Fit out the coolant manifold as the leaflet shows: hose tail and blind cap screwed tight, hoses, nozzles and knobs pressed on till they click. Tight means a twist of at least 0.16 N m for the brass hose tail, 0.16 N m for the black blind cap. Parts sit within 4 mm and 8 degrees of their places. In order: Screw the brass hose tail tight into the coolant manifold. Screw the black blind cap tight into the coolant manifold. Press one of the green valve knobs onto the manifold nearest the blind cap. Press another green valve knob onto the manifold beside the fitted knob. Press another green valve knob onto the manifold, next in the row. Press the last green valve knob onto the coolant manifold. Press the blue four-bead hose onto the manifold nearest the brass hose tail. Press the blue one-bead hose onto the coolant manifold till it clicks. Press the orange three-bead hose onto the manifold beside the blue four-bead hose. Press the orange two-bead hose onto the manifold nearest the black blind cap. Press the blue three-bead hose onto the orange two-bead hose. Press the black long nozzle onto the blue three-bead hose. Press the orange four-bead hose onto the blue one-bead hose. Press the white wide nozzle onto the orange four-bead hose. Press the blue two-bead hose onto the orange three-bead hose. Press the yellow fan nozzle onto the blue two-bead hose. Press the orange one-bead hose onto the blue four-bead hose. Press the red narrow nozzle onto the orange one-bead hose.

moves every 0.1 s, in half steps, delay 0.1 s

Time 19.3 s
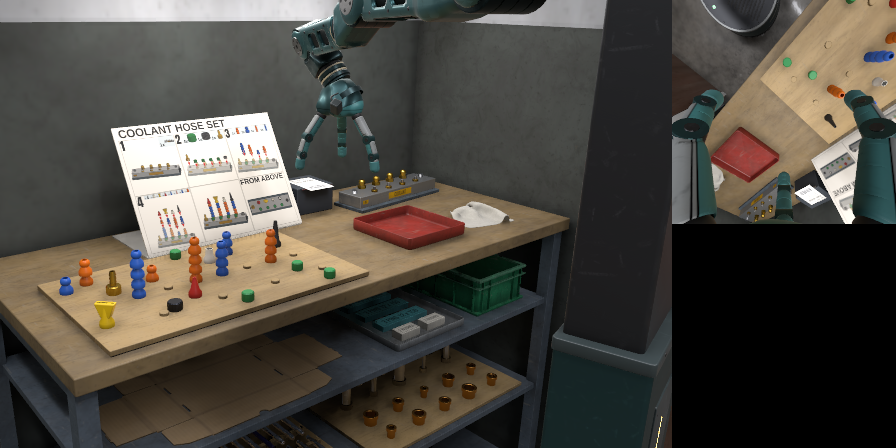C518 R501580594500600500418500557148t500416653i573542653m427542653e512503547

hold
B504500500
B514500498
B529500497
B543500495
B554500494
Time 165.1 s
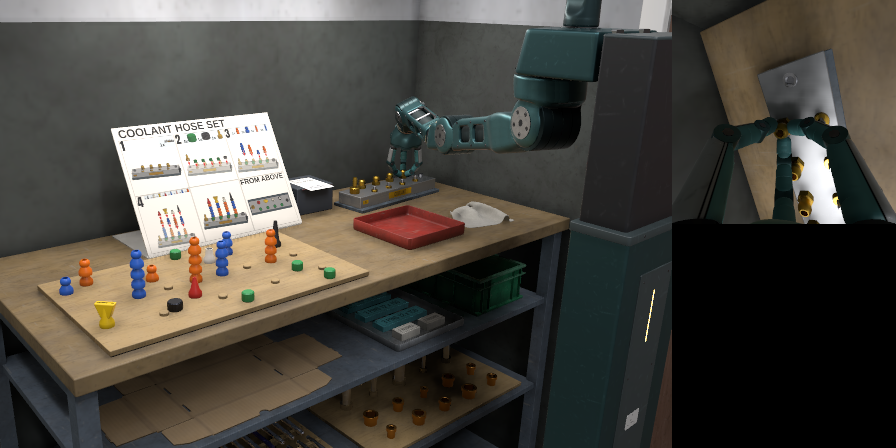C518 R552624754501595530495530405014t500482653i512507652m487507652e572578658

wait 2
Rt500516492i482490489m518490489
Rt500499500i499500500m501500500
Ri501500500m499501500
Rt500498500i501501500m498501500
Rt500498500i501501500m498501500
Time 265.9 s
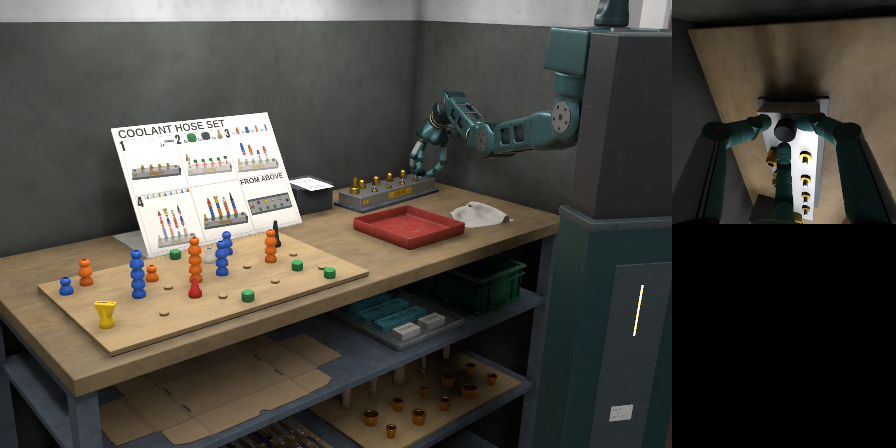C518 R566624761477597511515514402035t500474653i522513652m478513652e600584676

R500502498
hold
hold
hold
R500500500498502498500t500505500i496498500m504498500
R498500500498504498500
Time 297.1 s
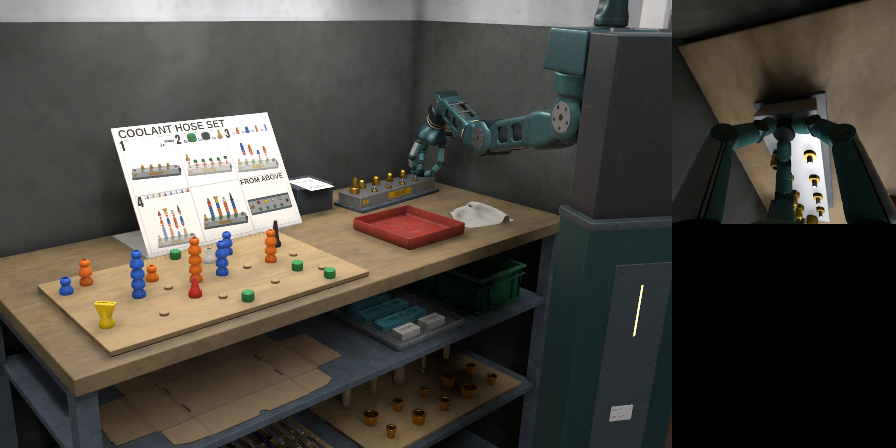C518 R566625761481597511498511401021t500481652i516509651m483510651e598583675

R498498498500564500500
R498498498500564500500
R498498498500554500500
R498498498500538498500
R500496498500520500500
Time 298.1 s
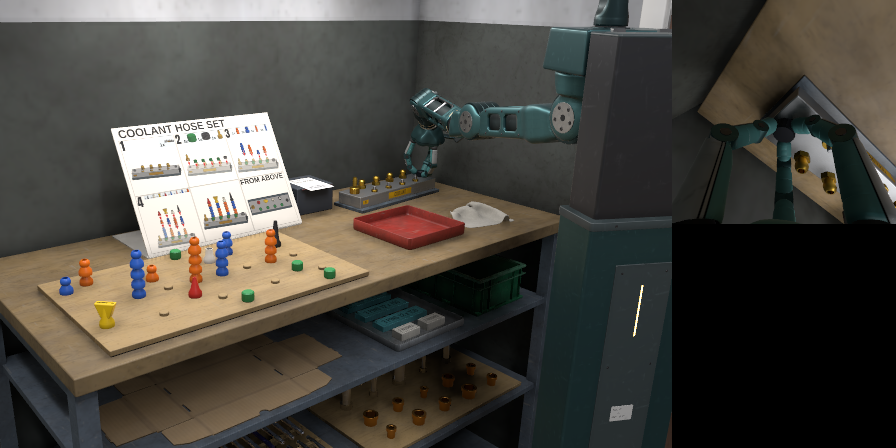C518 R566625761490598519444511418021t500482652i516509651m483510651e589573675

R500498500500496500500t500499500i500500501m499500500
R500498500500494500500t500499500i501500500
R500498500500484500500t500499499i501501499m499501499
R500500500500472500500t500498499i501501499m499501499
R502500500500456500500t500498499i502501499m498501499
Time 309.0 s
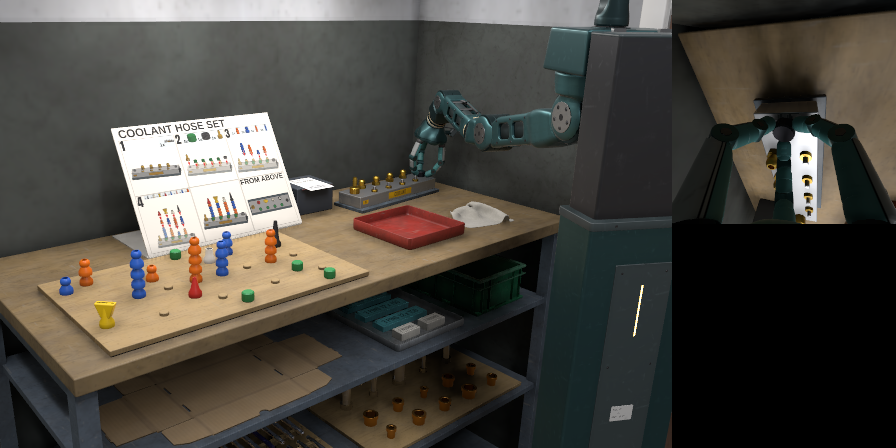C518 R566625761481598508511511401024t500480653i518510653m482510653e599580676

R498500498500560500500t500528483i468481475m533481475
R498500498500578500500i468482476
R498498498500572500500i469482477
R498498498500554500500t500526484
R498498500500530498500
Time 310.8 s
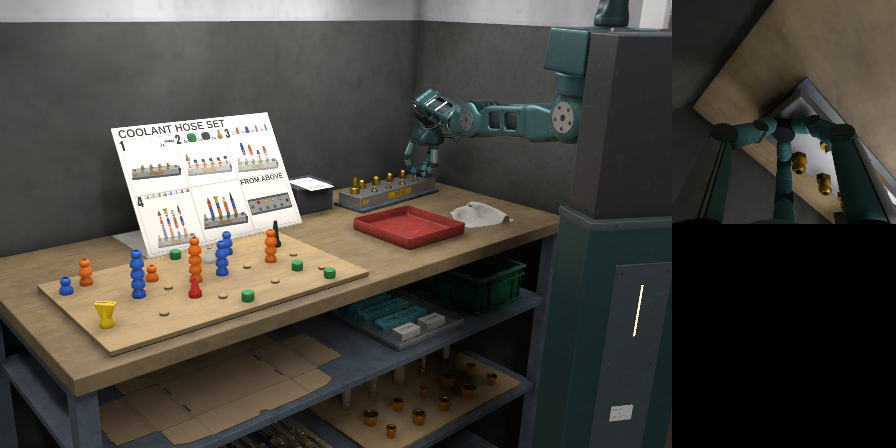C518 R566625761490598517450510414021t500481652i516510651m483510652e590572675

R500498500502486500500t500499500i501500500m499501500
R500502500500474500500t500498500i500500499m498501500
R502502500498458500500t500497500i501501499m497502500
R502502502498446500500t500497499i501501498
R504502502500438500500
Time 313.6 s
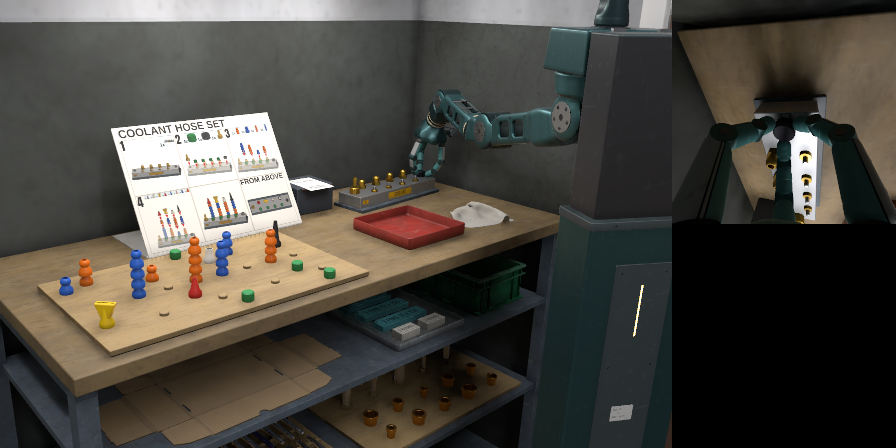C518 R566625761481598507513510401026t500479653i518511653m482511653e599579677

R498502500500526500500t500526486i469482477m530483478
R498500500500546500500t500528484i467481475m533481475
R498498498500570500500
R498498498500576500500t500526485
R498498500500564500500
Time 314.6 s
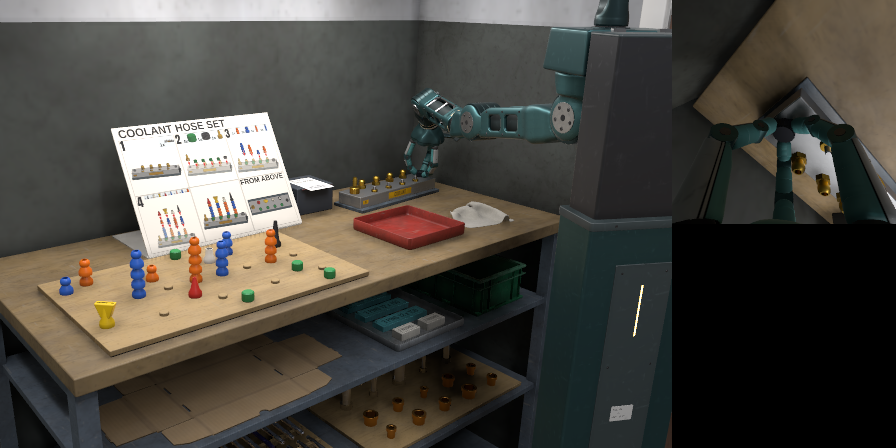C518 R566625761490598518451511413021t500481652i516509651m483510651e590573675

R500498502500496502500t500507497i491495496m509495496
R500498502500496502500t500499500i501500500m499500500
R500498500500492500500t500499500
R500500500500480500500t500498500i501500500m499501500
R500500502500464500500t500498499i501500499m499501499
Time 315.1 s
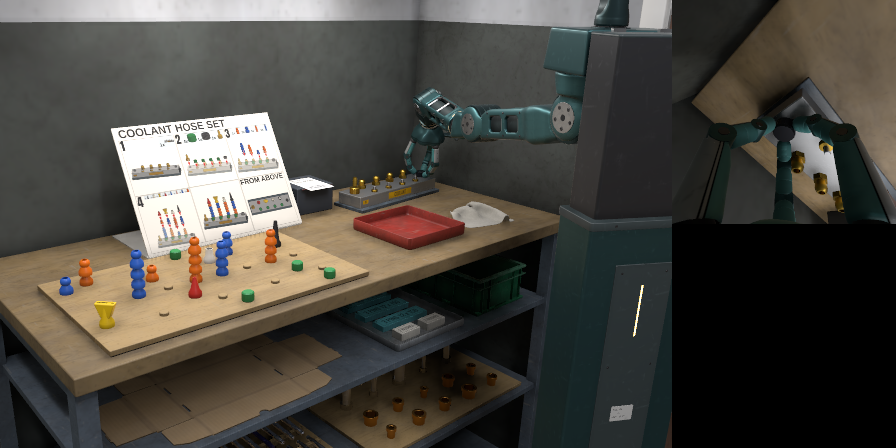C518 R566625761489598517456510411026t500479652i518511652m481511652e590574675

R502502502500440500500t500497499i502501499m497502499
R502500502500422500500m498501500
R504500502500428500500
R502500502500446502500t500499501i501501501m499501501
R502500502500470502500t500499501i502501501
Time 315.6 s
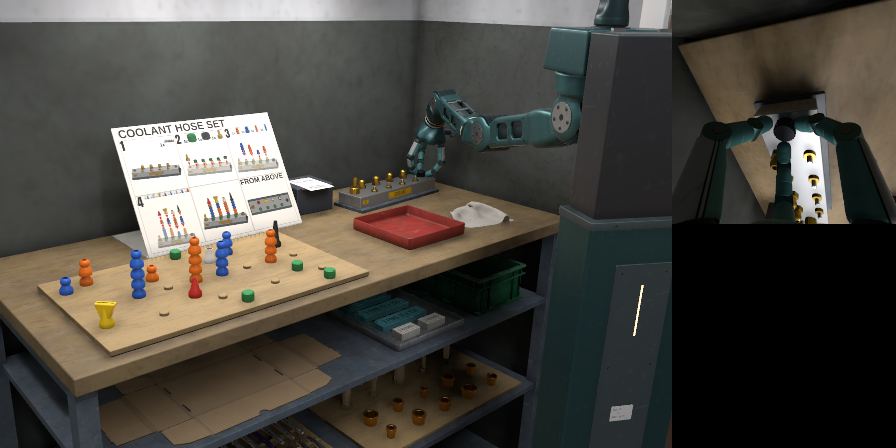C518 R566625761483598509508510401031t500476651i520512651m479512652e597580676

Rt500499501m499501500
R500500500
Rt500499500
Rt500502500i498499500m502499500
R500500498498502500500t500505500i497498500m503498500
R500500498498504500500
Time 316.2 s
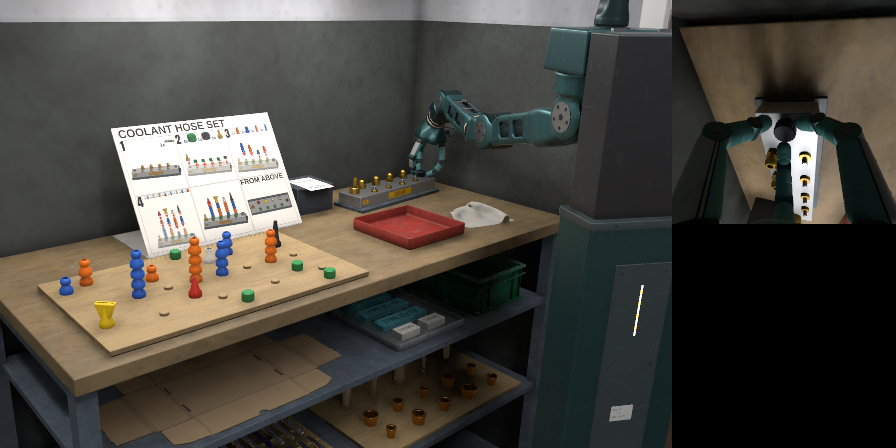C518 R566625761481598507516510402032t500475652i521512652m479512652e599579677

R500500498498506500500t500505500i497498500m503498500
R500500500500506500500t500502500i497498500m503498500
R500500500500506500500t500499500i496498500m503498500
R500500498500508500500t500506497i494497497m506497497
R500500498500518500500t500517492i481489489m519489489
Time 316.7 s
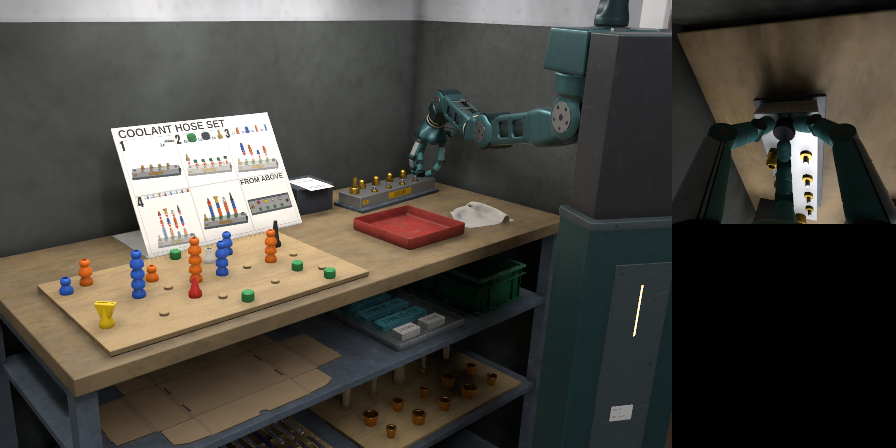C518 R566625761481598507511510401026t500478653i518511653m482511653e599579677

R498500500500534498500t500527486i471483479m529483479
R498500498500556498500t500528483i469482476m532481476
R498500498500572500500t500527484i469482477m531482477
R498500498500568500500
R498498498500552498500
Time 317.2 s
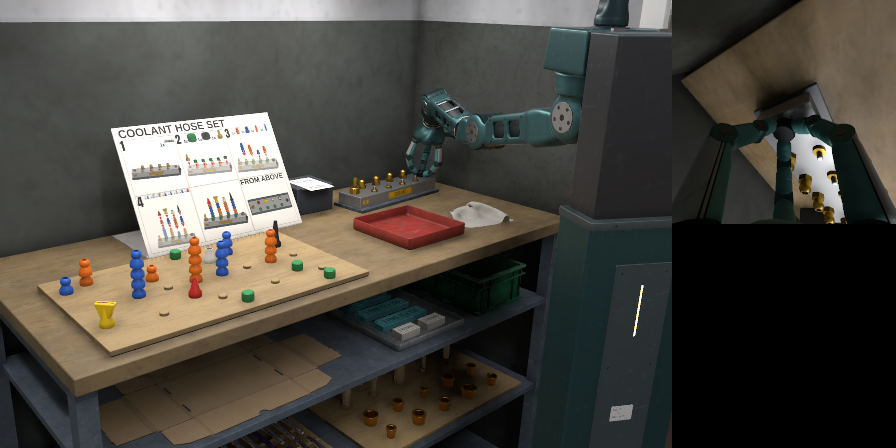C518 R566625761486598514469509406021t500481652i516509651m484509651e594579675

R500498498500530498500i470482478
hold
hold
hold
hold
R500500500500498500500t500520489i476486484m524486484
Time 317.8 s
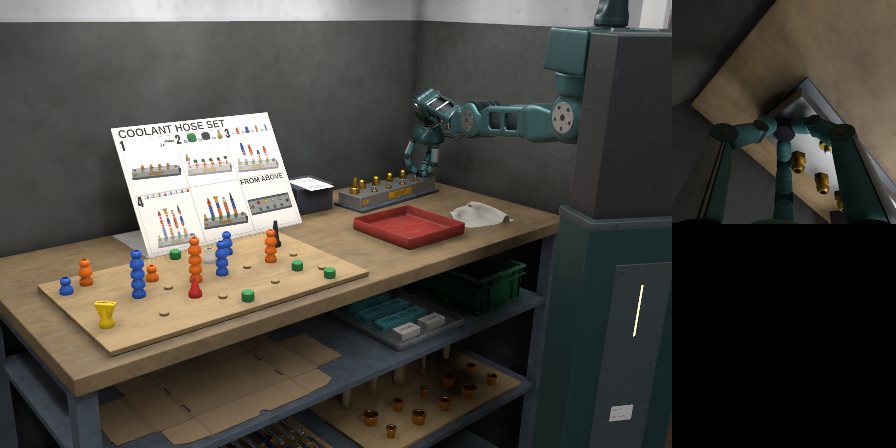C518 R566625761490598516452510413020t500482652i516509651m484509651e590572675

Rt500507497i491495496m509495496
R500498500500496500500t500499500i500500501m499500500
R500500500500494500500t500499500i501500500
R500500500500482500500t500499500i501501500m499501500
R500500500500466500500t500498500i501501499m499501500
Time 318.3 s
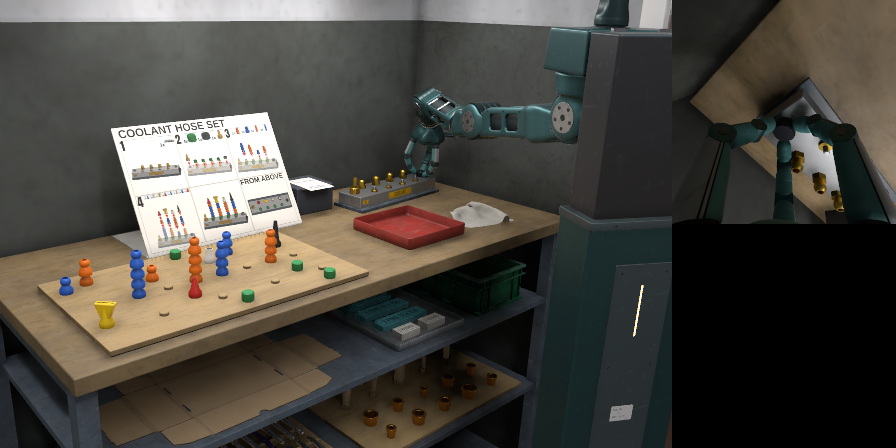C518 R566625761489598516457510410025t500479652i518511652m482510651e590573675

R502500500500442502500t500498499i502501499m498501499
R502502502500424502500t500498499
R502500502500430502500m499500500
R502498502502448500500t500499500
R502498502502470500500t500498501i501501501m499501501
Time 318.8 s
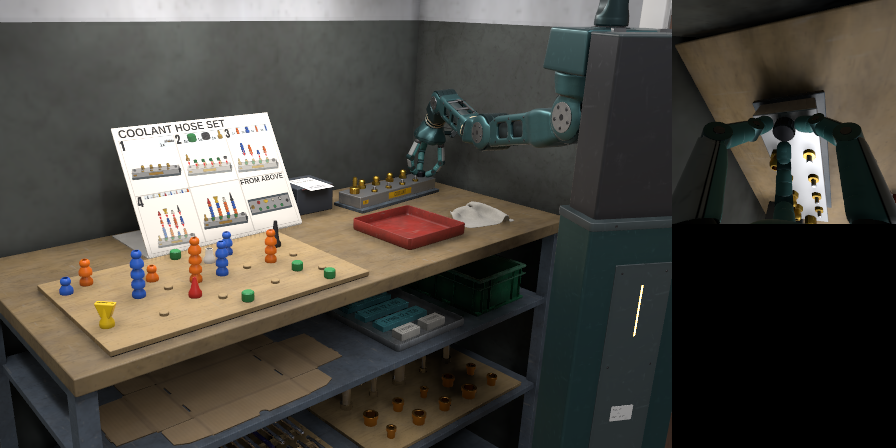C518 R566625761482598508507509401030t500476651i520512651m480511651e597580676

Ri502501501m498501501
hold
Rm498501501
Rt500502500i499499501m501499501
R500500498498502502500t500504500i497498500m503498500
R500500498498506502500t500504500i497498500m504498500
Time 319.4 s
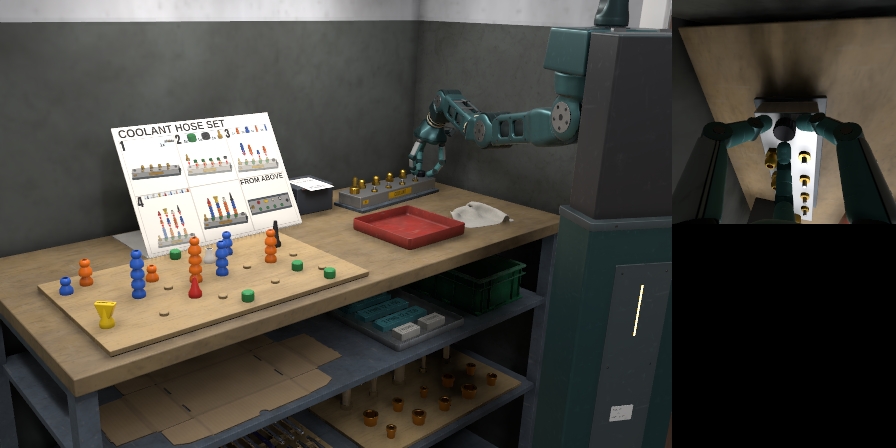C518 R566625761481598507516510402032t500476652i521512652m479512653e599579677

R500500500500506500500t500504500i496498500m504497500
R500500500500506500500t500505500i496498500m504498500
R500500500500504500500t500499500m502499500
R500502500500506500500t500505497i493496496m508496496
R500502500500518500500t500516491i480489488m521488487
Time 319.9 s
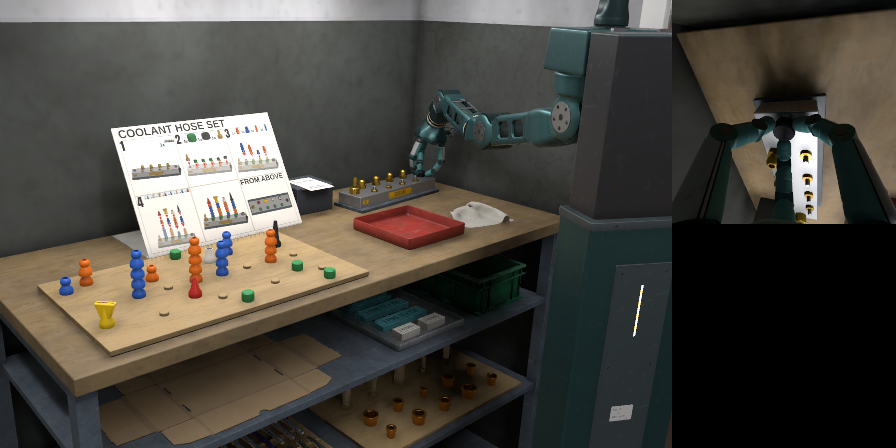C518 R566625761481598507511510401025t500479653i518510653m482510653e599579677

R500500500500534500500t500526485i470483478m531482477
R498500498500558498500t500527485i469482477m533481475
R498500498500574498500
R498500498500570500500
R500500498500552500500
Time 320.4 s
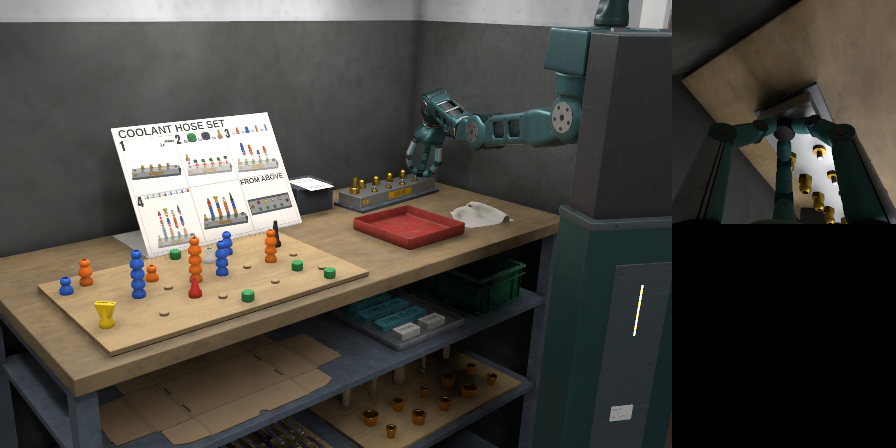C518 R566625761486598515468510406020t500482651i516509651m484509651e594579675

R500504498500530500500t500523487i468482476m531482477
R500510500498512498500t500518489i469482477m529483478
hold
hold
R500506500i470483479m528484478
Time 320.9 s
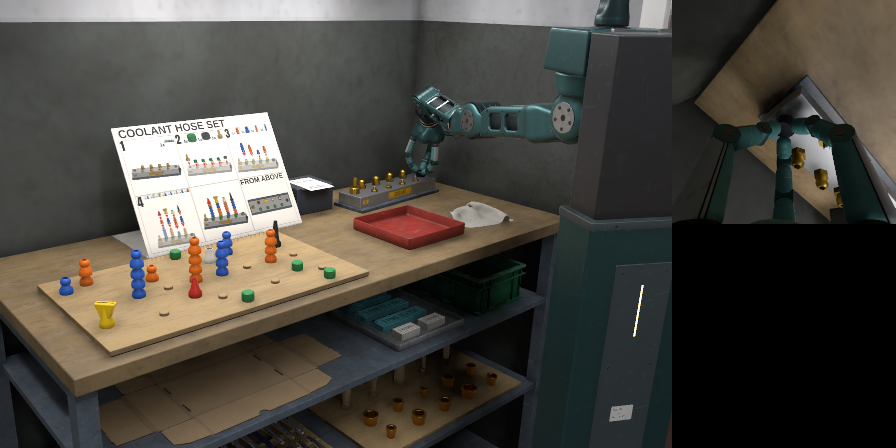C518 R565623760489598517452510413014t500487649i515509650m487507650e590572675

R500502500t500513492i478487486m520488485
Rt500499499i494496497m504498496
Rt500489503i506503502m492505502
R500502500t500487503i508505502m489506502
Rt500486504i509505503m488507503
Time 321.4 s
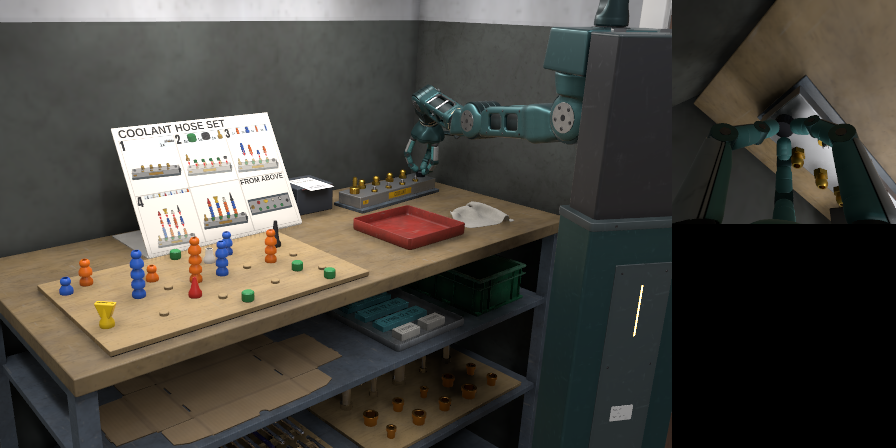C518 R565623760490598517452510413020t500481651i517510650m485509650e590572675

Rt500494501m494503501
Rt500499500i502501501
Rt500502500m501499500
Rt500502500i499499500
hold
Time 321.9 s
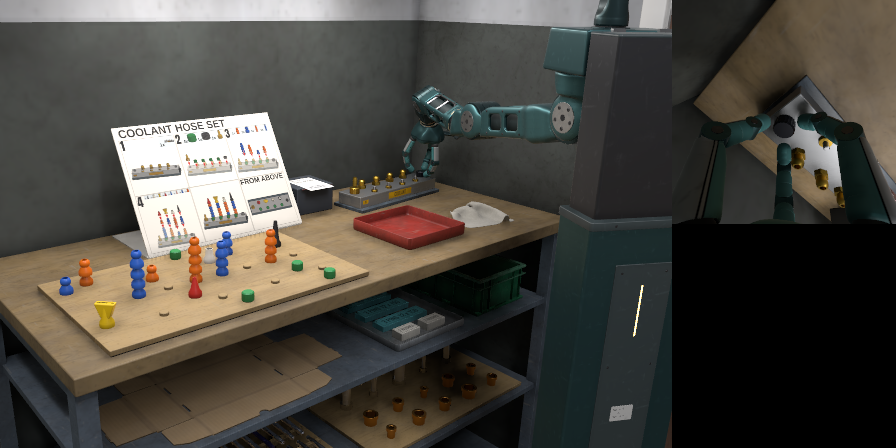C518 R565623760489598517452510413037t500473653i524514653m477513652e590572675

R500498500
hold
hold
hold
R500502500500498500500
R500502500500496500500
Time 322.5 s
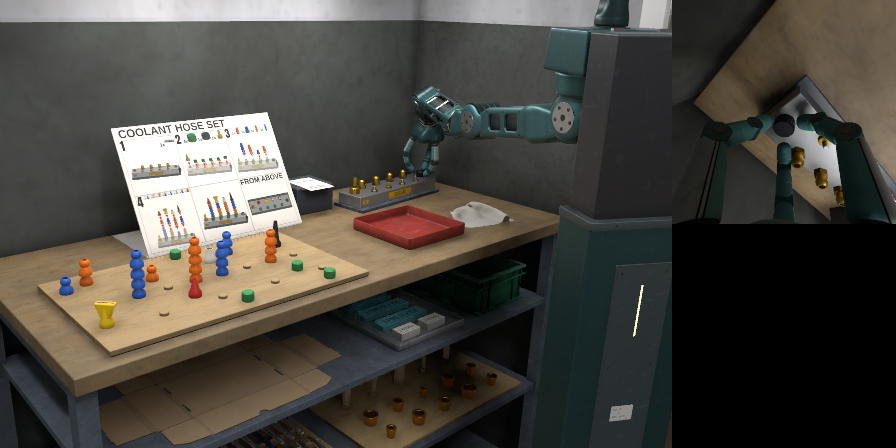C518 R565623760489598517452510413035t500474653i523513653m478513652e590573675

R500502500500486498500
R500500500500474494500
R500504502500458488500
R502506502500446484500
R500506502502440484500
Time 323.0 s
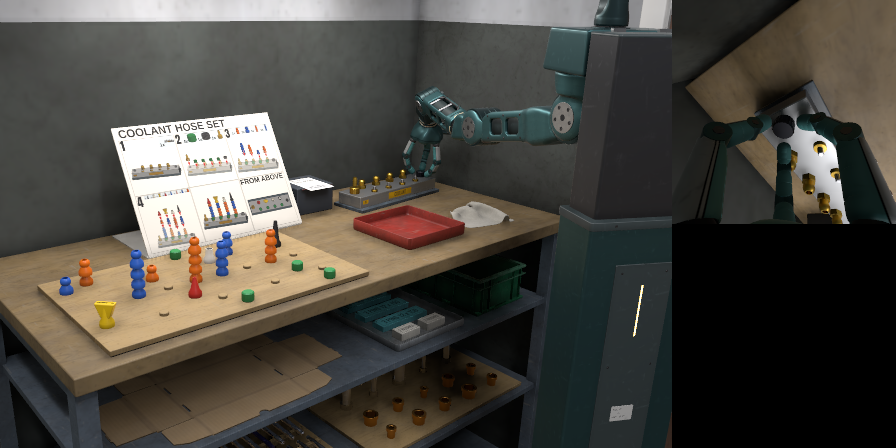C518 R565624760492599514474512404035t500474653i523513653m478513652e591576675

R500506502504440486500
R500506500506450488500
R500504500506462492500
R500504500502480496500
hold
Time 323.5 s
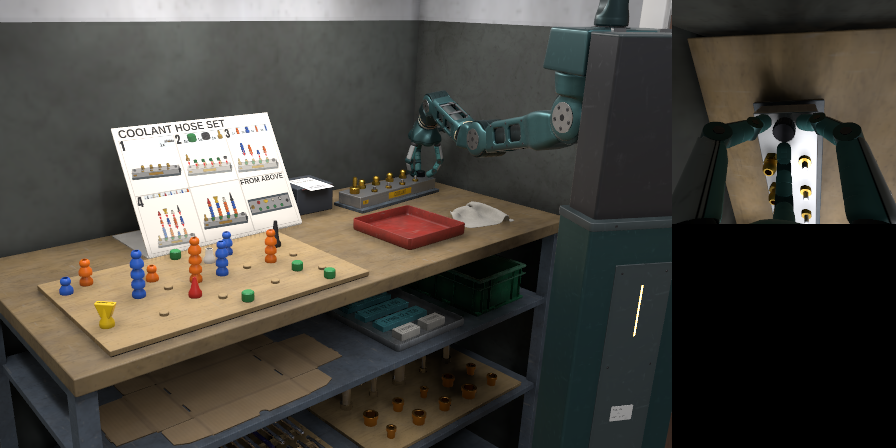C518 R565625760496599516519516403035t500474653i522513653m478513652e594583674

R500502500500500500500
Ri501501500
hold
Rt500503500i498499500m502499500
R502502502500498500500t500506499i496498500m504498500
R502504502
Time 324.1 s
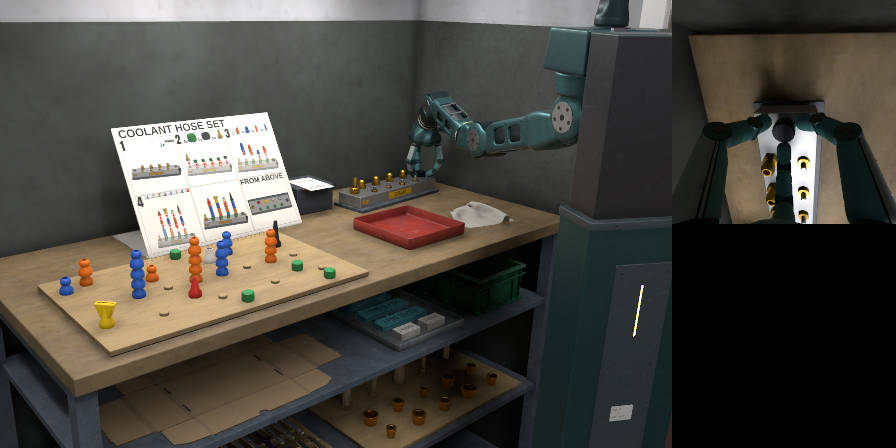C518 R565625760496599516519516403034t500475653i522513652m478513652e594584674

Rt500505500i496498500m504498500
Rt500499500i496498500m504498500
R500504502500502500500t500499500
R500504502500504500500t500506497i494496497m506496497
R500504502500510500500t500518492i481489488m520489488
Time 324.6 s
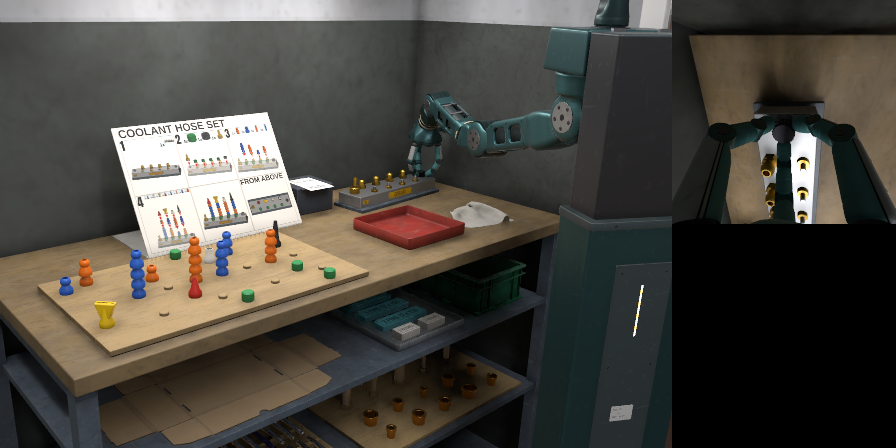C518 R566625761496599516520516403025t500478653i517510653m482510653e595583674

R500504502500516500500t500527486i470483478m531482478
R500502502500522500500t500527484i468482475m532481475
R500500500502524498500i469482476m532482476
hold
R498500500500508500500i470483477m532482477
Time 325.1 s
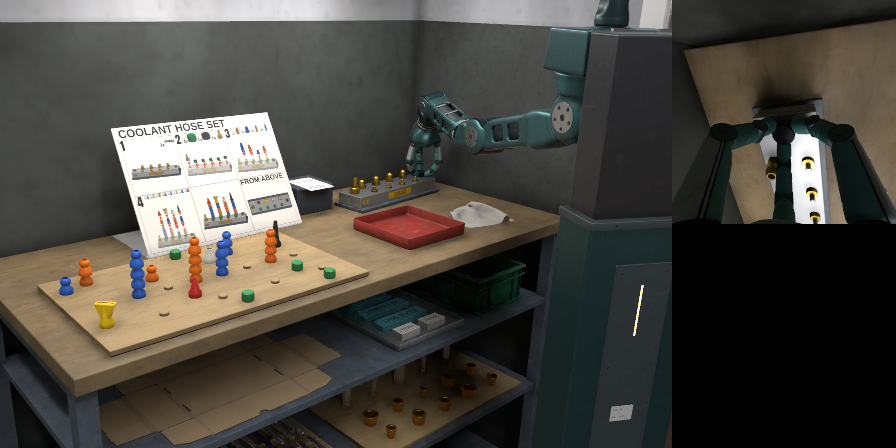C518 R566626761499599516506516402021t500481652i515509651m483510651e592582674

hold
hold
hold
R498500502502510500500
R498500502502520500500
